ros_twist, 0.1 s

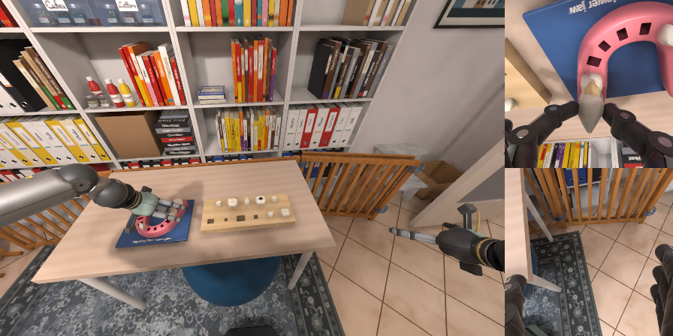R 356 -528 962, 67 -14 -73, -15 -99 5, 126, tips 0 -75 145, 23 74 147, 0 74 147, -23 74 147. L 561 322 875, 40 -14 -91, 31 95 -1, 21, tips 0 22 145, 23 -87 140, 0 -17 147, -23 -86 140. Base. Camera 136 -6 1441, 75 -5 -66, -7 -100 0

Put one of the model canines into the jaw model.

right_twist: {linear: {x: 0.000, y: 0.000, z: 0.000}, angular: {x: 0.00, y: 0.00, z: 0.00}}
right_gripper: {position: 0.126}
right_thumb: {thumb_x: 0.000, thumb_y: 0.000, thumb_z: 0.000}
right_index: {index_x: 0.000, index_y: 0.000, index_z: 0.000}
right_middle: {middle_x: 0.000, middle_y: 0.000, middle_z: 0.000}
right_ring: {ring_x: 0.000, ring_y: 0.000, ring_z: 0.000}
left_twist: {linear: {x: 0.000, y: 0.000, z: 0.000}, angular: {x: 0.00, y: 0.00, z: 0.00}}
left_gripper: {position: 0.006}
left_thumb: {thumb_x: 0.000, thumb_y: 0.000, thumb_z: 0.000}
left_index: {index_x: 0.000, index_y: 0.000, index_z: 0.000}
left_middle: {middle_x: 0.000, middle_y: 0.000, middle_z: 0.000}
left_ring: {ring_x: 0.000, ring_y: 0.000, ring_z: 0.000}
cmd_vel: {linear: {x: 0.000, y: 0.000}, angular: {z: 0.00}}
